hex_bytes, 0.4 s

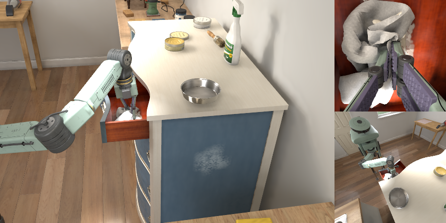R -131 774 1134, 13 99 2, 98 -14 16, 3. Camera 1780, 1 56 83, 100 -2 0

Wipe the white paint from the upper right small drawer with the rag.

800800800800800800F45
